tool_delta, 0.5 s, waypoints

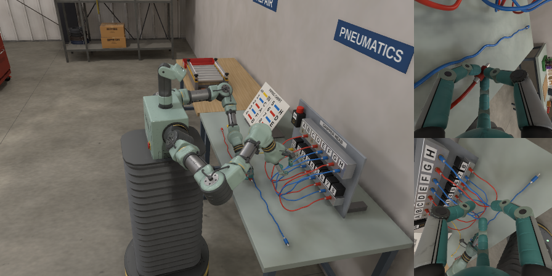R 359 785 1062, 59 79 18, -76 61 -23, 32, tips 0 -24 146, 21 12 147, -20 12 147. L 269 1065 1344, 34 63 -69, 27 -77 -57, 9, tips 0 10 142, 14 -5 144, -13 -4 144. Base. Camera 1112, 2 52 85, 100 -4 0

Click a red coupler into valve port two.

R500500500500500500499t500500501i500500500m500500500 L550560349487529443491t500497499i486504493m515502492 B500500500
